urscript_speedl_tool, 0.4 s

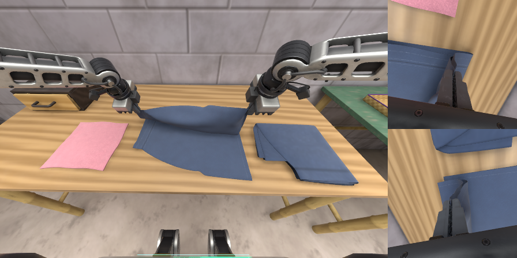R 203 302 359, 1 93 36, -2 36 -93, 3. L -243 355 430, 1 93 38, 2 -38 93, 3. Base. Head 0 48. Camera 1278, 0 74 67, 100 0 0

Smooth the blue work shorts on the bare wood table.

speedl(in_tool([0.001, 0.121, 0.036, 0.06, 0.00, 0.00]), a=5) # right
rq_move(251) # right
speedl(in_tool([0.000, -0.064, 0.019, -0.09, 0.00, 0.00]), a=5) # left
rq_move(253) # left
set_base([0.000, 0.000, 0.000])
set_head([0.00, 0.00])
